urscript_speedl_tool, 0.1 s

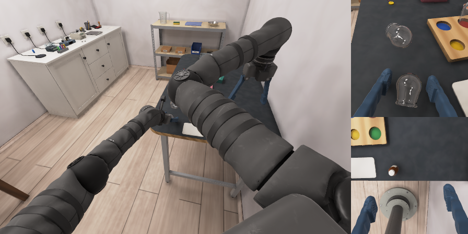R 303 381 512, 0 100 0, 100 0 -5, 124. L -30 607 651, 33 66 68, 87 7 -49, 66. Camera 632, 0 68 73, 100 0 0

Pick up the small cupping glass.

speedl(in_tool([0.000, 0.000, 0.000, 0.00, 0.00, 0.00]), a=5) # right
rq_move(0) # right
speedl(in_tool([0.000, 0.000, 0.000, 0.00, 0.00, 0.00]), a=5) # left
rq_move(181) # left
